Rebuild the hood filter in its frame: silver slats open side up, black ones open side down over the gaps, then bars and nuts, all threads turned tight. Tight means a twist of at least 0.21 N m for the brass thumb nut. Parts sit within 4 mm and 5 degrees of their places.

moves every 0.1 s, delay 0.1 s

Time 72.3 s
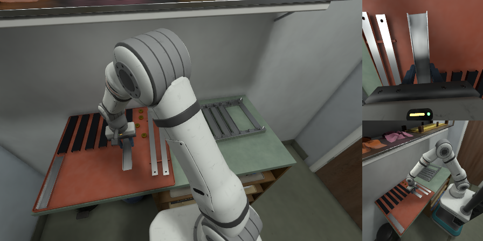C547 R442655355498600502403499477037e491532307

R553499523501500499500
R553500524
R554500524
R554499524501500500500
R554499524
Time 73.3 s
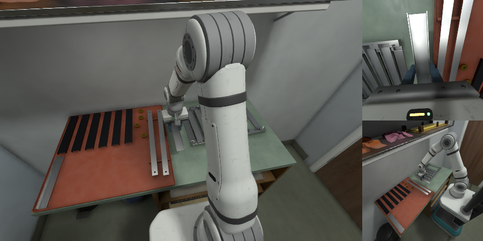C547 R496655379498600504403499477037e516528316

R554500524
R554499524
R554499524501500499500
R553500524
R554500524501500500500
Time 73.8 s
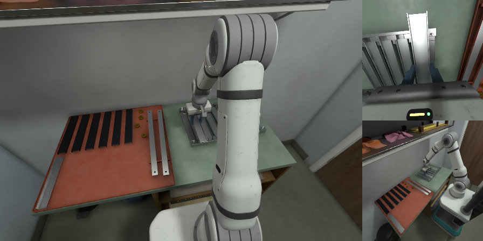C547 R523655391498600505403499477037e528530322

R554499524501500500500
R554499524
R553500524501500499500
R553501524
R554502524
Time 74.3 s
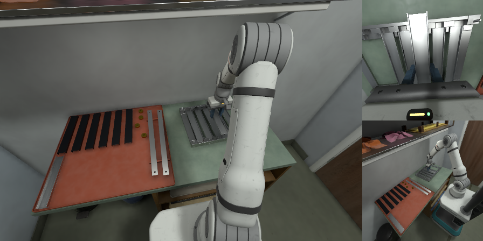C547 R550655403498600507403499477037e541536329

R553503523501500500500
R551504522
R542504518
R531504514
R518503509
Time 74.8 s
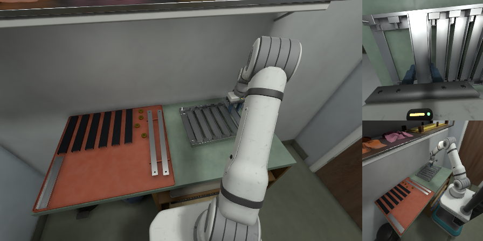C547 R575657414497600507403499477037e553545337

R511502505
R506500502
R503500501
hold
R500500500
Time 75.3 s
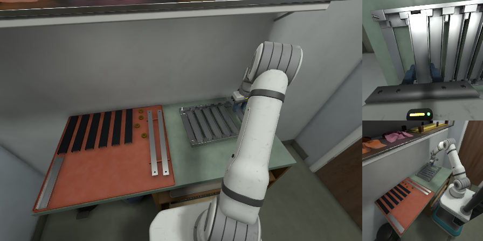C547 R581658417498600508403500477037e556548339

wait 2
R501506501
R502513502
R503522502
R503527500
R502526498
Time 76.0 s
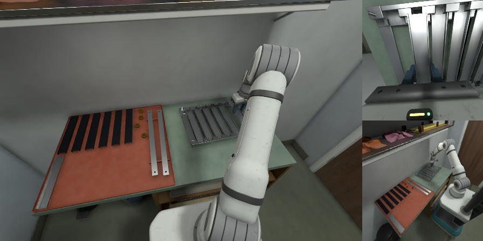C547 R582663418498600508403500477037e557551341

R501520498
R500512499
R500508499
R500505499
R500503499
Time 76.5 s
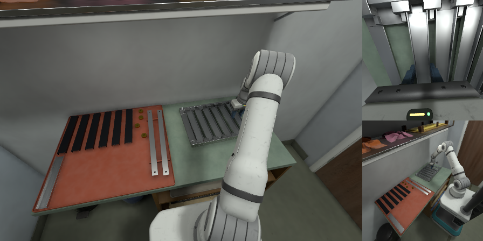C547 R582672417498600507403500477037e559555344

hold
hold
R500501496
R501500493501501500500
R502500488501502500500
R502500486500502500500
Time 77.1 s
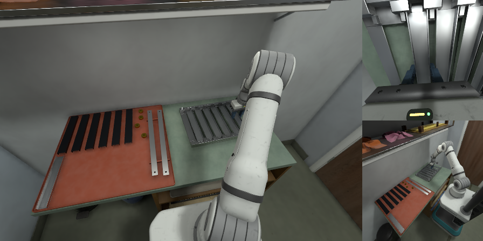C547 R582672416498600508403500477037e559555344

R502501487500502500500
R502501488
R502501490500501500500
R502501491
R502501492
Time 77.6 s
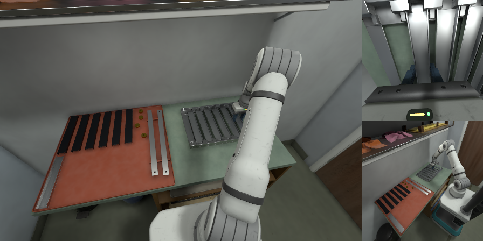C547 R583672411498600509402500482037e559552341

R502501493499499500500
hold
hold
R501501499
R500501500499498500510
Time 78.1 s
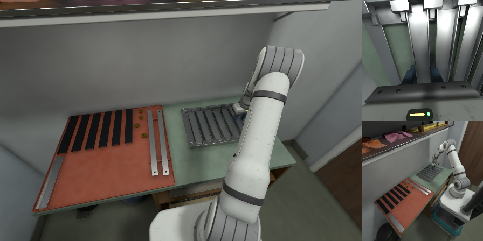C547 R584672410498600509401500483037e560551341

R500501500499498500505
hold
hold
R500497500
R500490500
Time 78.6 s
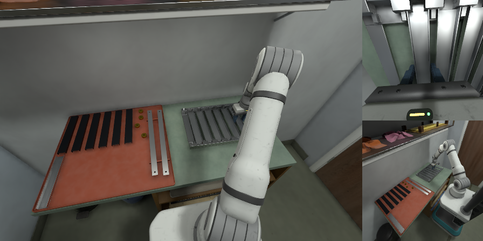C547 R584673410498600508402500482042e560552341

R498481499
R486471494
R472467489
R457472484
R449482481
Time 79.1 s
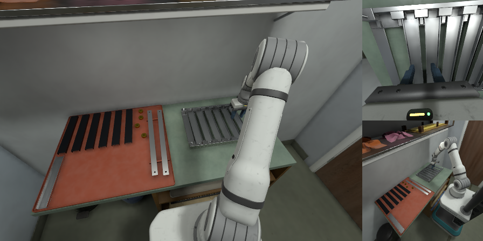C547 R576661407498600508402500481042e556544336

R444492479499500500500
R443495479
R443498479
R443499478
R443500478499500500500
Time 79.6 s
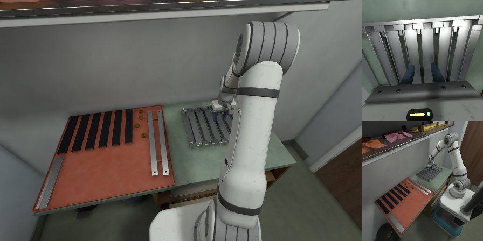C547 R548657396499600507402500482042e541534327

R443500479
R443500479
R443500479499500501500
R443499479
R443500479
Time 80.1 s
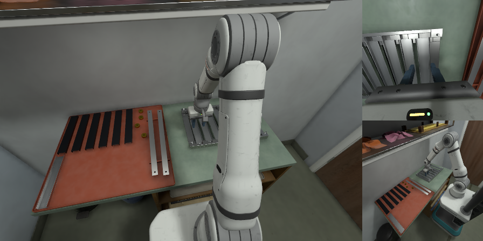C547 R520657386499600506402500482042e528530321

R443500478499500500500
R442500478
R442500479
R443500479499500501500
R443500479
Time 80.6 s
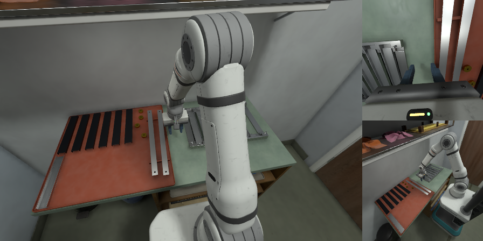C547 R491657375500600505402501482042e515528316

R443500479
R443500479499499501500
R443500479
R443500479499500500500
R442500479499500500500
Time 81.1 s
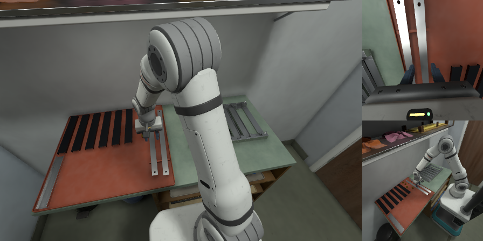C547 R462657364499600504402500481042e501530312

R442500479
R443499479499500501500
R443499479
R443500479499500501500
R443500479499500500500
